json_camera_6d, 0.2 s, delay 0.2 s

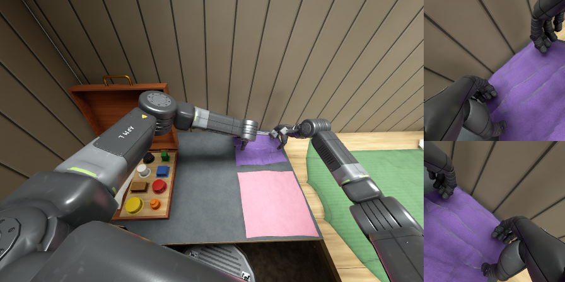R 320 6 744, -8 66 74, -16 -75 65, 55, tips 15 13 124, 21 82 125, 4 85 125, -13 82 122, -28 82 109. L 151 12 745, 0 65 76, -10 76 -65, 53, tips 15 -15 125, 21 -83 126, 4 -84 125, -13 -84 121, -28 -85 109. Base. Head 18 48. Camera 1428, -1 -66 -75
{"right": {"position": [0.320, 0.006, 0.744], "rotation": [-0.984, 0.067, -0.167, -0.161, -0.746, 0.646], "gripper": 0.055, "thumb": [0.015, 0.013, 0.124], "index": [0.021, 0.082, 0.125], "middle": [0.004, 0.085, 0.125], "ring": [-0.013, 0.082, 0.122], "little": [-0.028, 0.082, 0.109]}, "left": {"position": [0.151, 0.012, 0.745], "rotation": [0.995, 0.071, -0.065, -0.096, 0.757, -0.646], "gripper": 0.053, "thumb": [0.015, -0.015, 0.125], "index": [0.021, -0.083, 0.126], "middle": [0.004, -0.084, 0.125], "ring": [-0.013, -0.084, 0.121], "little": [-0.028, -0.085, 0.109]}, "base": [0.000, 0.000, 0.000], "head": [0.316, 0.839]}

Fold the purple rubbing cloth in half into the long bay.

{"right": {"position": [0.318, 0.000, 0.748], "rotation": [-0.977, 0.026, -0.209, -0.159, -0.745, 0.648], "gripper": 0.047, "thumb": [0.015, 0.014, 0.124], "index": [0.021, 0.079, 0.125], "middle": [0.004, 0.079, 0.125], "ring": [-0.013, 0.080, 0.121], "little": [-0.028, 0.082, 0.109]}, "left": {"position": [0.156, 0.009, 0.749], "rotation": [0.999, 0.049, -0.016, -0.048, 0.756, -0.653], "gripper": 0.056, "thumb": [0.015, -0.011, 0.125], "index": [0.021, -0.083, 0.126], "middle": [0.004, -0.082, 0.125], "ring": [-0.013, -0.083, 0.121], "little": [-0.028, -0.085, 0.109]}, "base": [0.000, 0.000, 0.000], "head": [0.316, 0.839]}
